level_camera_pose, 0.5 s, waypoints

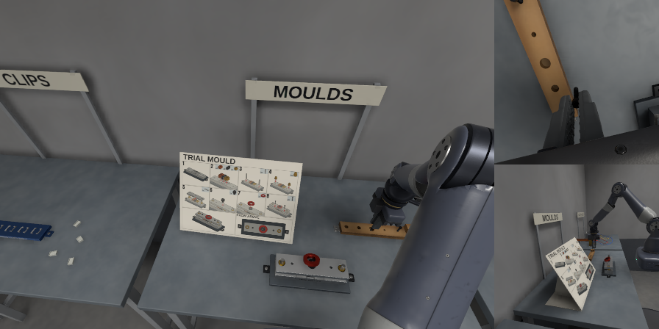R 425 678 423, -1 100 0, -10 0 -99, 9. Base. Camera 796, 0 69 72, 100 0 0
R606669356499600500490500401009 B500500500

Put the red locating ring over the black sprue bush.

R626679364500600500490500401000
